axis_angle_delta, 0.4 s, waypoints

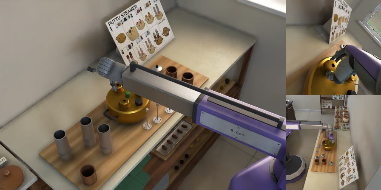R 801 281 128, 1 1 -100, 62 -79 -1, 34, tips 16 22 121, 24 71 123, 6 71 122, -8 28 65, -17 31 57. Base. Camera -201 689 1148, 62 -33 -71, -48 -88 -1

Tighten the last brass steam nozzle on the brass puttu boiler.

position: 0.0 0.0 0.1; rotation: -0.03 0.01 -1.00 23.9; gripper: 2.1; thumb: 0.0 0.2 0.0; index: 0.0 -0.1 0.0; middle: 0.0 -0.1 -0.1; ring: 0.0 -0.1 0.0; little: 0.1 0.0 0.1
base: 0.0 0.0 0.0
